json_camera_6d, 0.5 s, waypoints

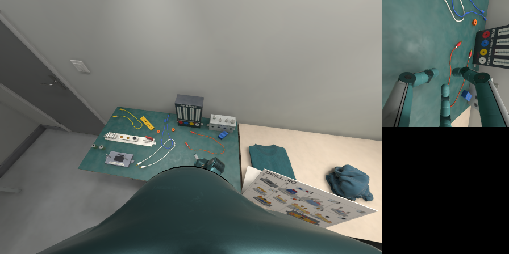R 46 217 844, -17 -14 98, 52 -85 -3, 34, tips 0 -25 152, 22 13 152, -22 13 152. Base. Camera 1717, 0 -55 -83
{"arm": {"position": [0.046, 0.217, 0.844], "rotation": [-0.836, -0.503, -0.220, 0.521, -0.853, -0.031], "gripper": 0.034, "thumb": [0.000, -0.025, 0.152], "index": [0.022, 0.013, 0.152], "middle": [-0.022, 0.013, 0.152]}, "base": [0.000, 0.000, 0.000]}

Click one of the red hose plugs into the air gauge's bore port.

{"arm": {"position": [0.045, 0.217, 0.845], "rotation": [-0.836, -0.503, -0.219, 0.521, -0.853, -0.031], "gripper": 0.034, "thumb": [0.000, -0.025, 0.152], "index": [0.022, 0.013, 0.152], "middle": [-0.022, 0.013, 0.152]}, "base": [0.119, 0.006, 0.106]}
